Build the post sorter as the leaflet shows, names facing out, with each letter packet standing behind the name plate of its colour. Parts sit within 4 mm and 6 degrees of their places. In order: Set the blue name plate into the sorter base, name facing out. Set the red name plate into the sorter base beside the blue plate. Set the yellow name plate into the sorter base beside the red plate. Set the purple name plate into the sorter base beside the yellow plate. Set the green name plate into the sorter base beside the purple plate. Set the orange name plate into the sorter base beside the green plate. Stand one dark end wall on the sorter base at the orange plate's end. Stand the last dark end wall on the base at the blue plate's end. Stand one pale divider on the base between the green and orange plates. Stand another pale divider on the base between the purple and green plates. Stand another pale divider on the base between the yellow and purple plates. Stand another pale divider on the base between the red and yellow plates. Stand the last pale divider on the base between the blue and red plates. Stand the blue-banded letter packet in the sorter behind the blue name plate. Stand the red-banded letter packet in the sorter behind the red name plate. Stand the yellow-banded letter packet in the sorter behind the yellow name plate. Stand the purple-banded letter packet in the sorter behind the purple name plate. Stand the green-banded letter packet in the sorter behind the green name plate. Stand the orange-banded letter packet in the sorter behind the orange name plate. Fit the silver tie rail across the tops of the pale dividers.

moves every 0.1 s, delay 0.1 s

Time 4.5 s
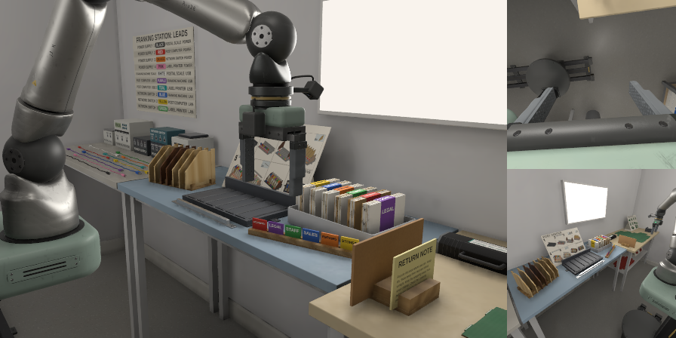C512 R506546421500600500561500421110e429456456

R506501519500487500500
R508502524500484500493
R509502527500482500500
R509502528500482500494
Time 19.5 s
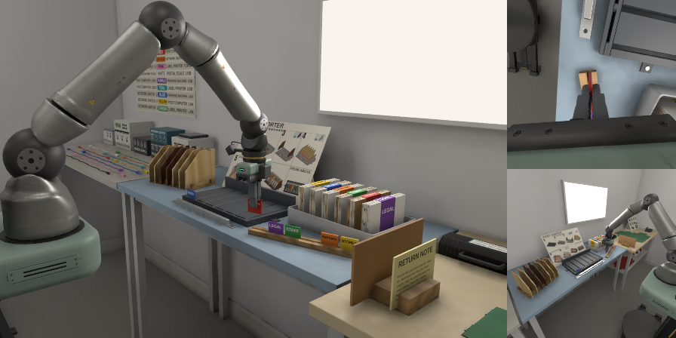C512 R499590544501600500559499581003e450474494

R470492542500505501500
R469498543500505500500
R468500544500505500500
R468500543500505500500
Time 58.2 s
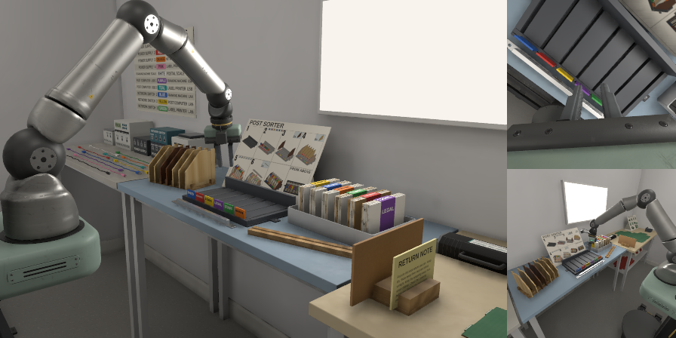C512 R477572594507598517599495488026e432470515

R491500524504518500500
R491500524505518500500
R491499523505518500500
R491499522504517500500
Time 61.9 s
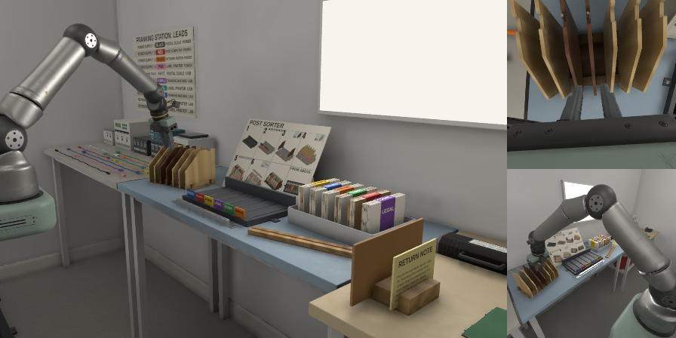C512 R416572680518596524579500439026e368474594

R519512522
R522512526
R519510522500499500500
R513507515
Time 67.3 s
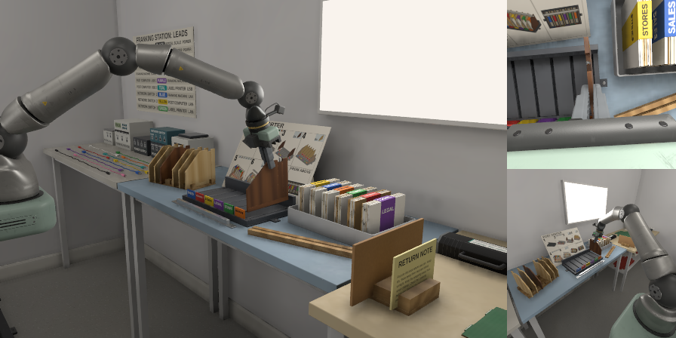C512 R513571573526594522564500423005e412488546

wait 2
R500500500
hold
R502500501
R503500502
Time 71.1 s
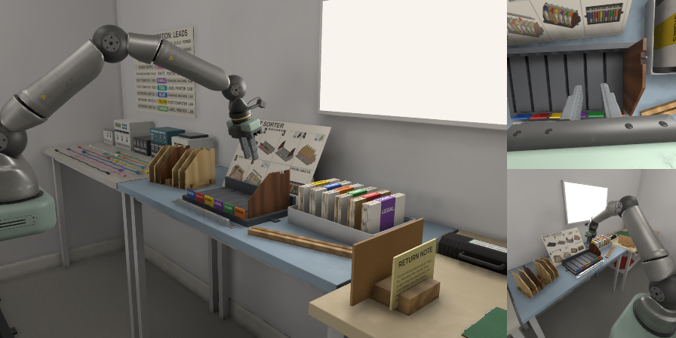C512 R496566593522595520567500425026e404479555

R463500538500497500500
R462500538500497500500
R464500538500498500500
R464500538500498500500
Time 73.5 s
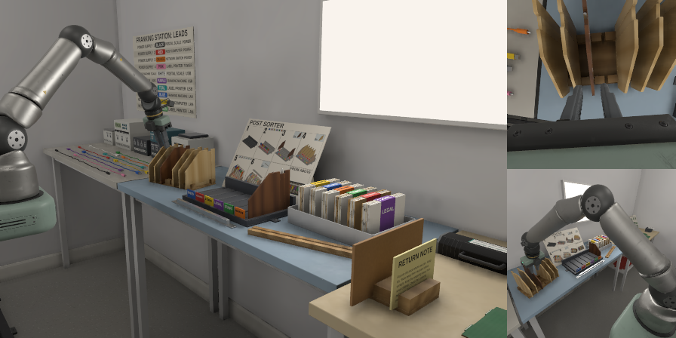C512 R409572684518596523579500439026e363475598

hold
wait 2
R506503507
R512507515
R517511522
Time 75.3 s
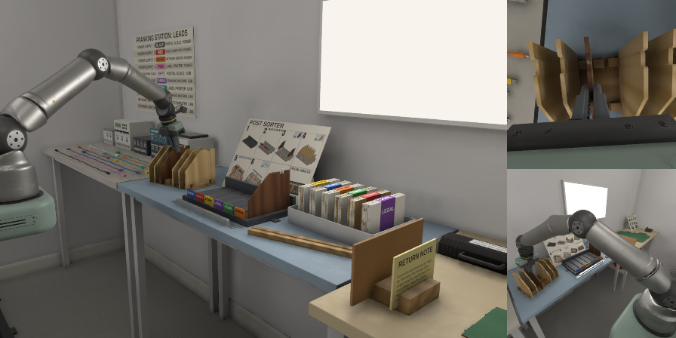C512 R420578698518596523580500440005e371492608

hold
R499495500
R499488500
R500480500
R500475501
R500464500
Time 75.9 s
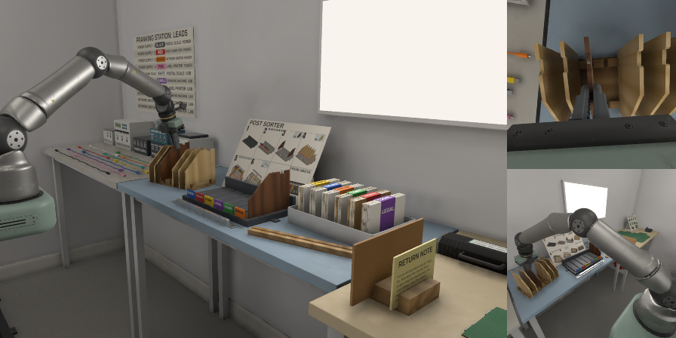C512 R420574698518596523580500440005e370490607

R500454499
R501447499
R503447496
R507452488500501500500
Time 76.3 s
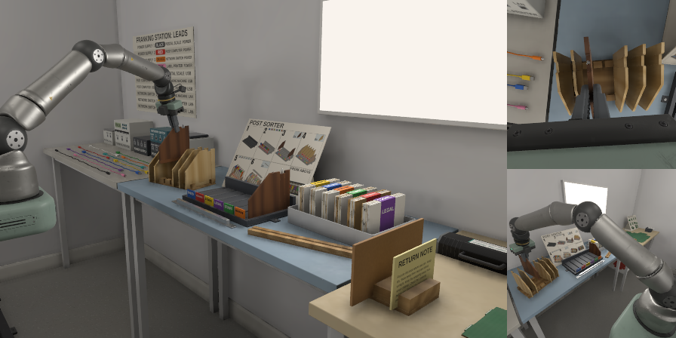C512 R420554697518596523580500440005e369485604

R513461478501503500500
R521474467501504499500
R526486458500505499500
R528494455500505500500
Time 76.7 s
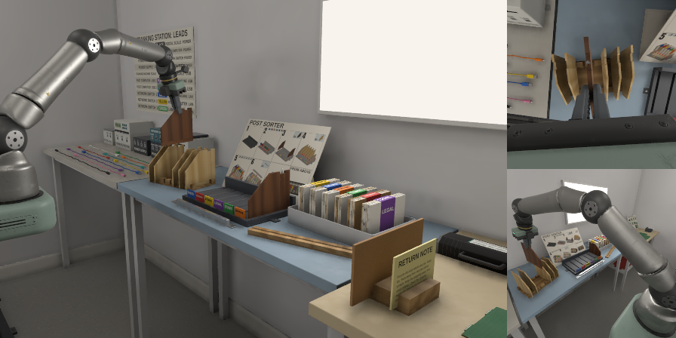C512 R426537688519595524578500437005e369476596

R529498453500505500500
R529500453500505499500
R528500454501505499500
R528504454501505499500
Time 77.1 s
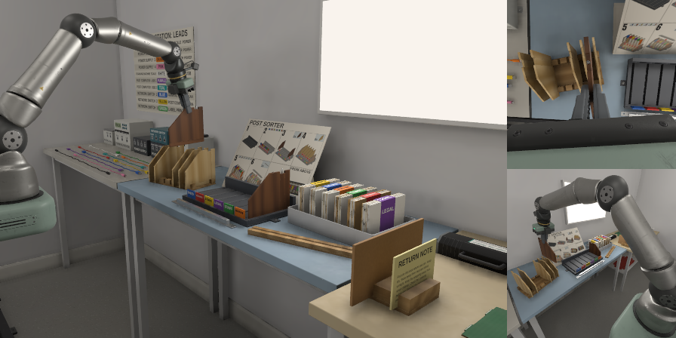C512 R439536667522595523572500431005e370467584

R529510455500505500500
R527519459500505500500
R525528464500505499500
R520538472500504499500
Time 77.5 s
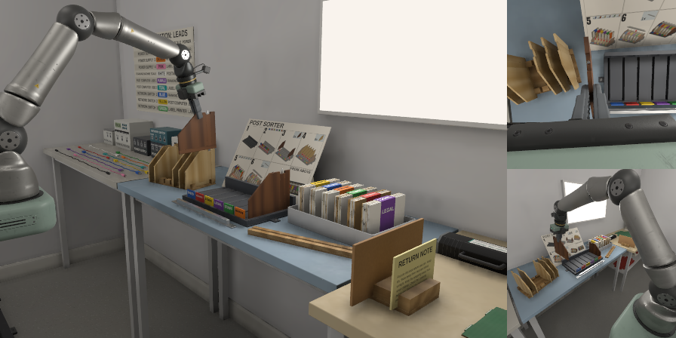C512 R451541647524595522567500426005e373463575

R515547481
R510550490500501500500
R506547496
R502537500
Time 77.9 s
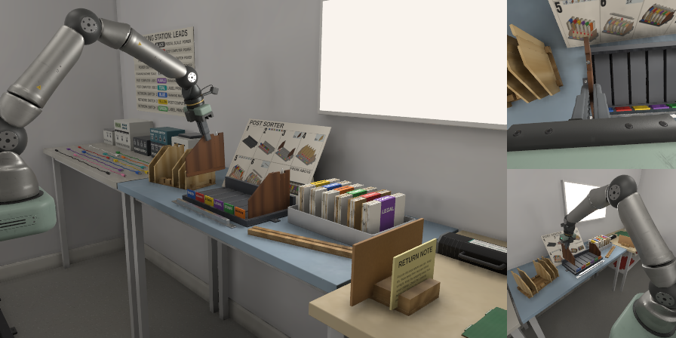C512 R458560638526594521564500423005e379467575

R501524501
R500511500
R500503500
hold
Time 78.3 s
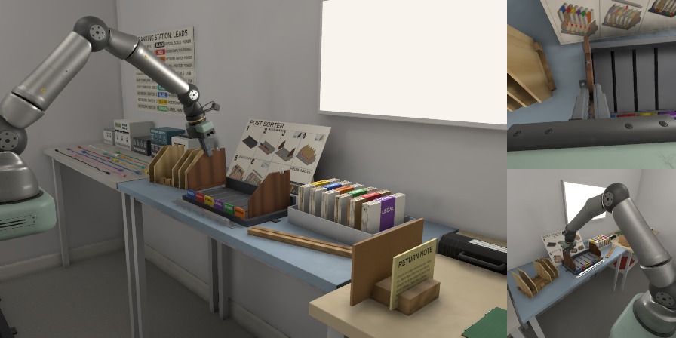C512 R459572638526594521564500423005e383471578

hold
R501500501
R503500502
R504501502
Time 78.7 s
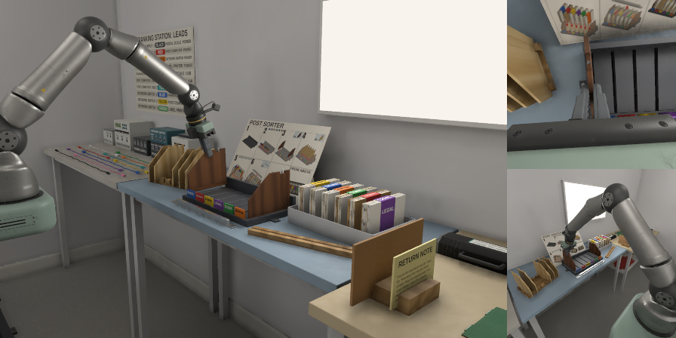C512 R460572639526594521564500423005e383471578

hold
R500502500
R500504500501501499500
R500505500
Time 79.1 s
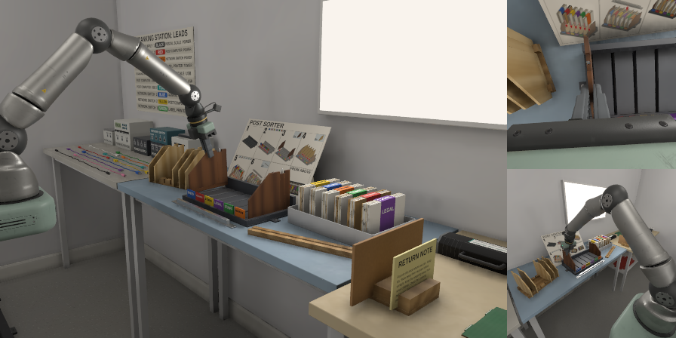C512 R460573639526594521564500423005e384472578

R501505500
R501506500
R500506501
R501505501500499500500
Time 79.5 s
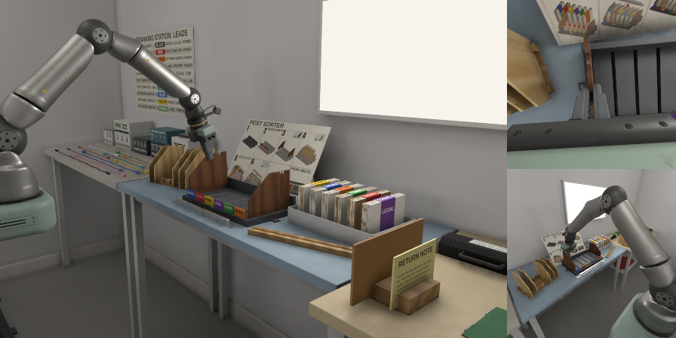C512 R460576639526594521563500422005e384473579

R502505502499499501500
R502505502499500502500
R502505502499500502500
R501504501
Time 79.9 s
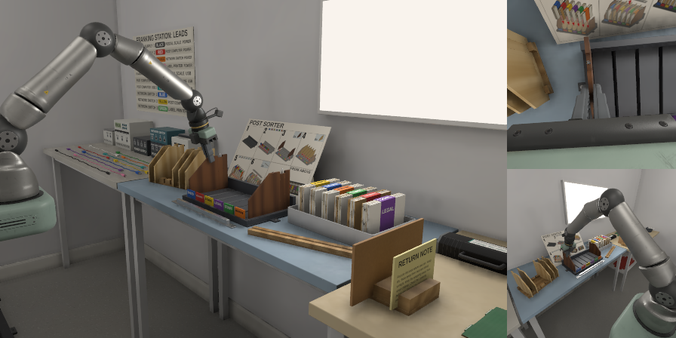C512 R461578639524595519563500422005e386475580

R500502501
hold
hold
R500501500500499501510
R500501500500499501508
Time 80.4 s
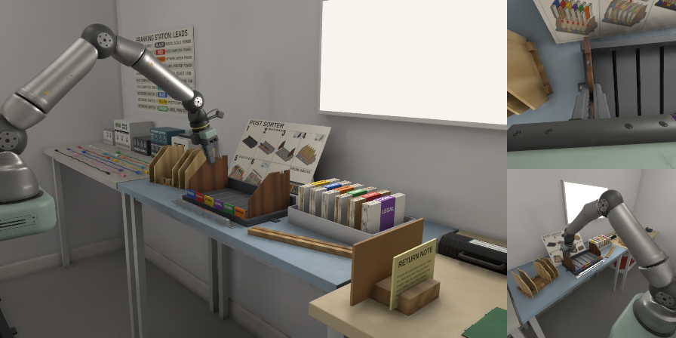C512 R461578639523595519563500422005e386476581

R500501500500500500500
hold
hold
hold
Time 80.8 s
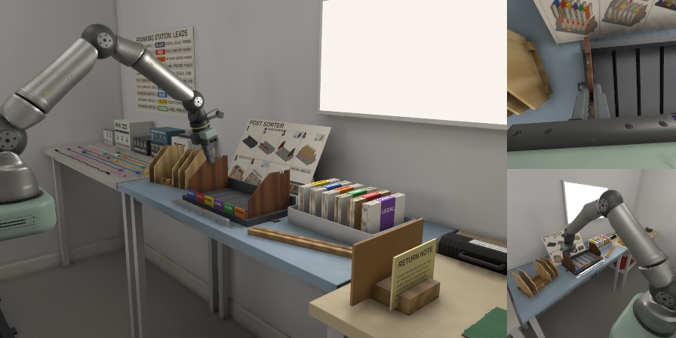C512 R461578639523596518563500423007e386476581

hold
R500498501
R500495501
R500487500
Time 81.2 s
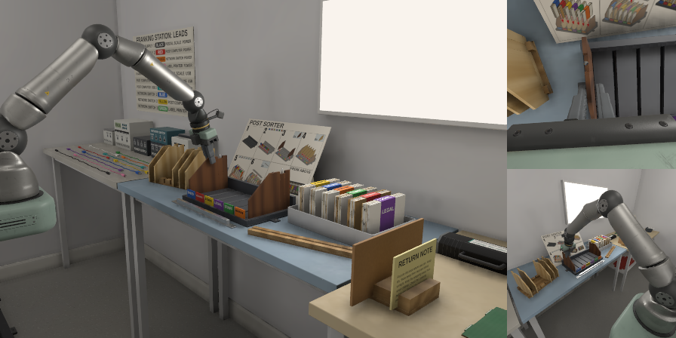C512 R461578640523596518563500423013e387476581

R500479500
R497474503500499500500
R491476509500497500500
R482484518500495500500
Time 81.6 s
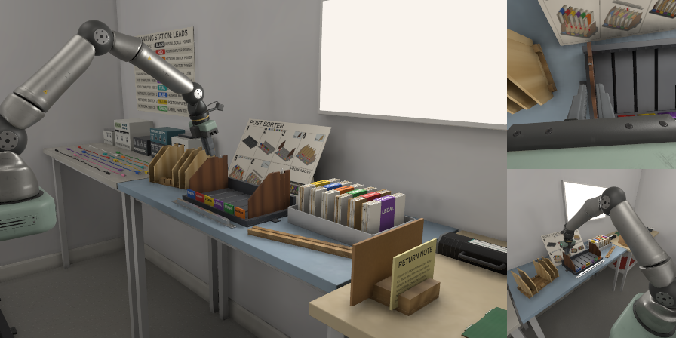C512 R461570640523596519564500423013e384473579

R473493527500492500513
R467498533500490500500
R465501535500490500500
R468506531500491500500
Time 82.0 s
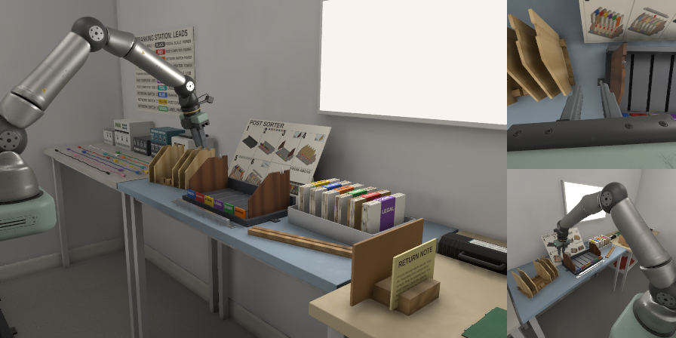C512 R449566651520596521572500431026e379471581

R475510524500493500500
R486514514500496500500
R494515506500498501500
R498509502
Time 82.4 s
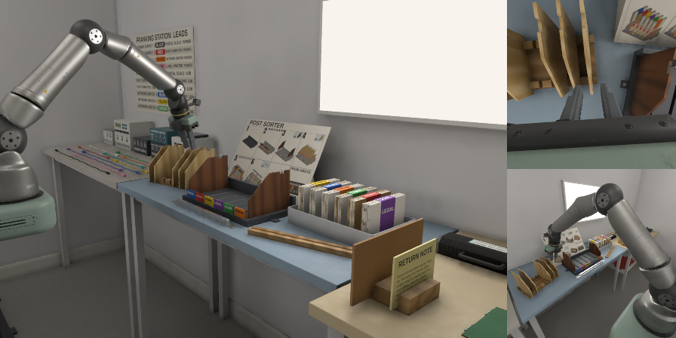C512 R439570662518596523579500439026e377473586

R500502500
hold
hold
hold
R505503507
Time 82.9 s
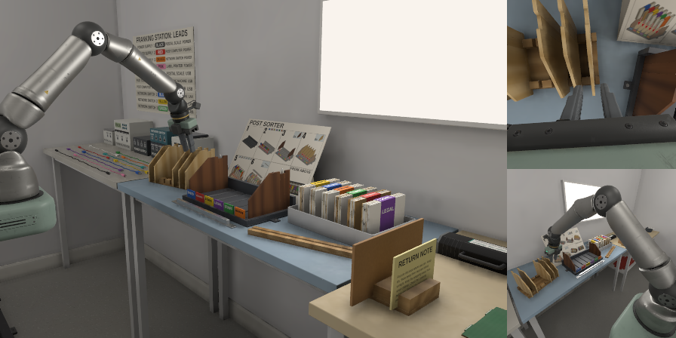C512 R438572662517596523580500440026e377474587

R512507515
R518511523
R521511526
R517510523
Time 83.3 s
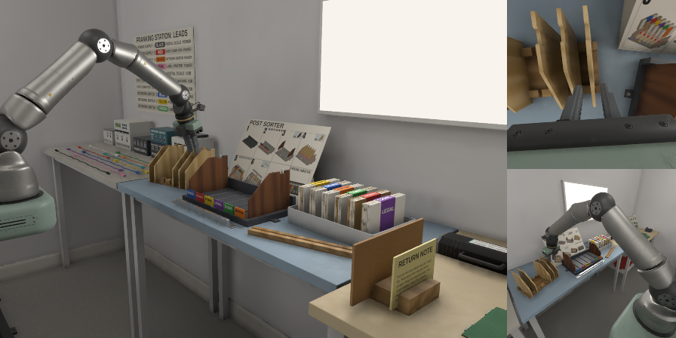C512 R443575668517596523580500440026e381480591

R512507516501501499500
R506504508
R502503502
R500502500
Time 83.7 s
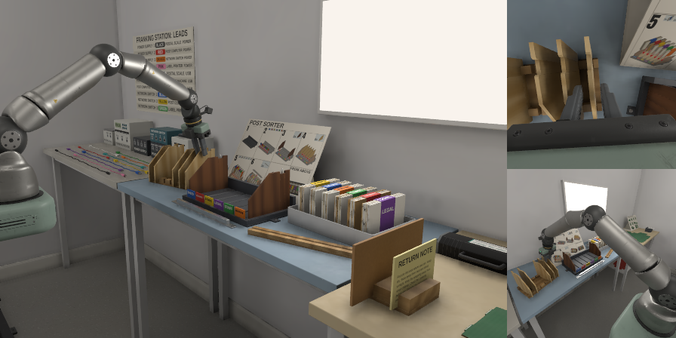C512 R448578676518596523579500439026e385489597

hold
hold
R500500500500500500474
hold
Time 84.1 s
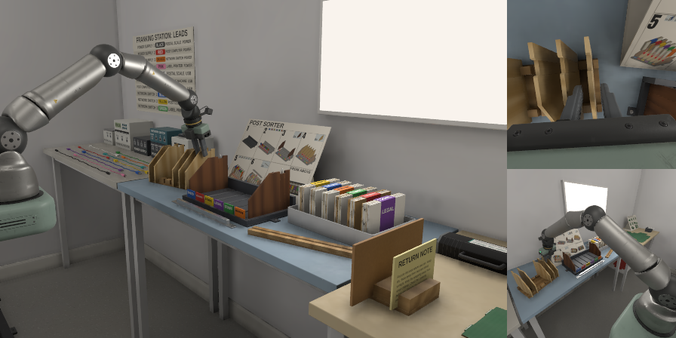C512 R449579676518595524579500439026e385489597

hold
hold
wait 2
R500494500
R500487500
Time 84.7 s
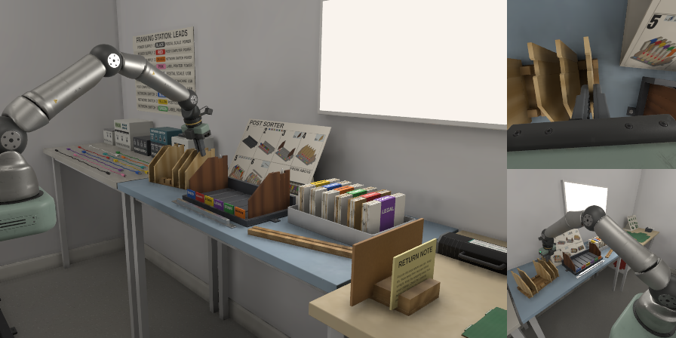C512 R449579676518595523579500439005e385489597

R500481500
R500476500
R500464500
R500454499
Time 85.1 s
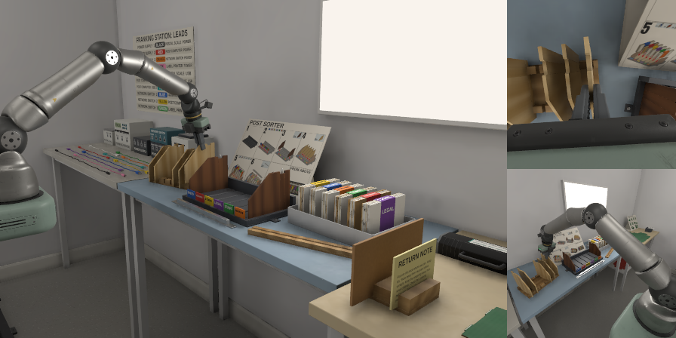C512 R449571676518595524579500439005e384486595

R501448499
R502448496
R507453488
R513460478500501500500
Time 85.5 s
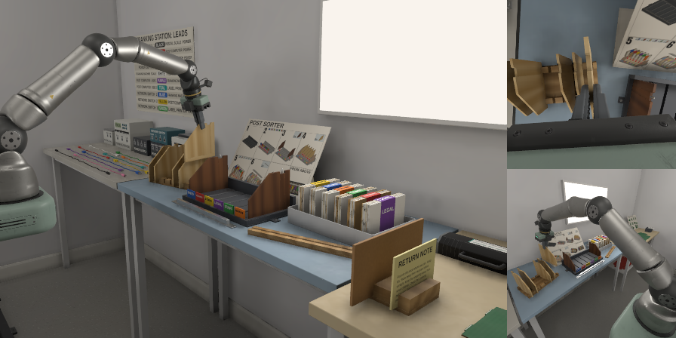C512 R449549675518596524579500439005e381481592

R520473467500503500500
R524485459500503500500
R526494454501503499500
R527498452501503499500
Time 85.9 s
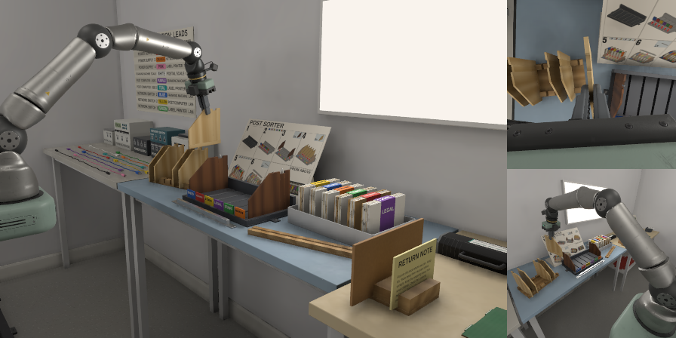C512 R457536661519595523577500436005e382475583

R526499453500504500500
R527500453500504500500
R527501453500503499500
R527500453500503499500
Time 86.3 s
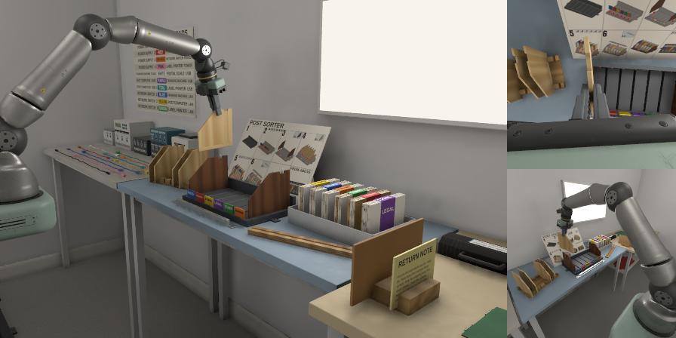C512 R469536640521595523574500432005e385470573

R527500453500504500500
R527500452500504500500
R527500453500503499500
R527501454501503499500
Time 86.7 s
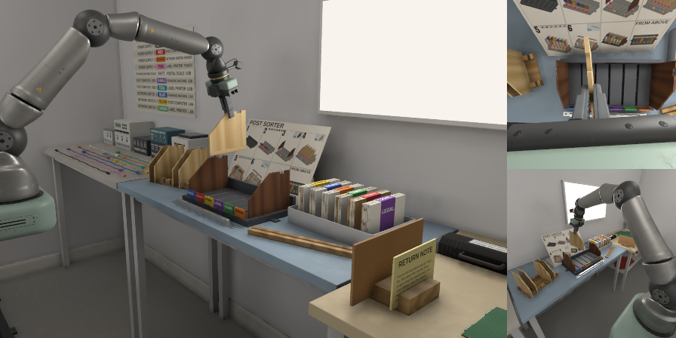C512 R481536618523595522570500428005e388468564

R527505454501503500500
R527510454500503500500
R525519458500503499500
R523529464500503499500
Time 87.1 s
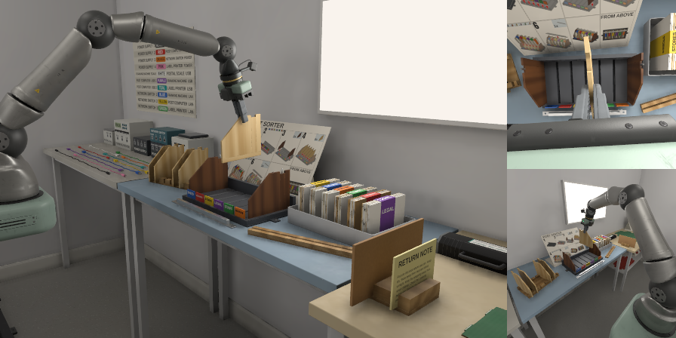C512 R494538598524594522567500425005e394471556

R519539473500503499500
R515546482
R509548490
R505547496500501500500e513516503
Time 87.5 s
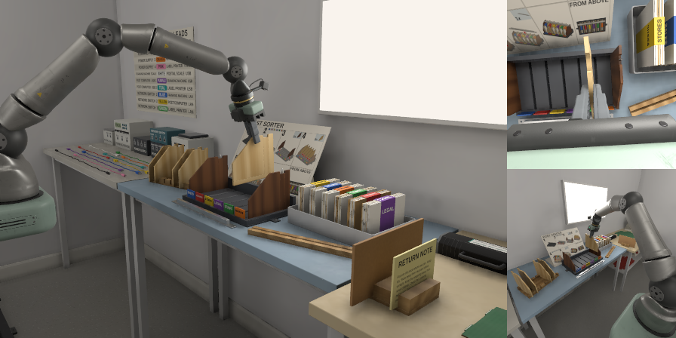C512 R502555585526594521564500423005e402477551

R503536500e510513504
R501524501e507509502
R500511500e503504501
R500503500e501501501
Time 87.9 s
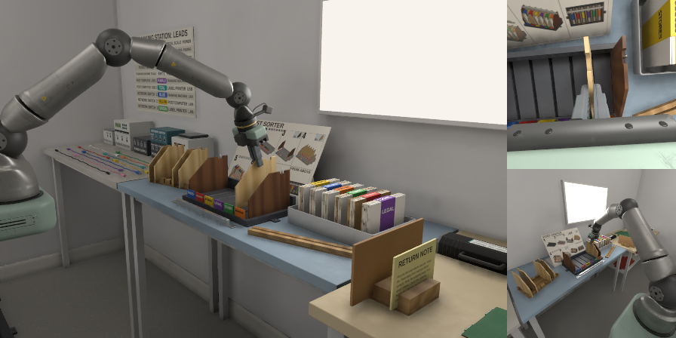C512 R504571584526594521563500423005e407482552

hold
hold
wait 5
R501499500
R502500501501500500500
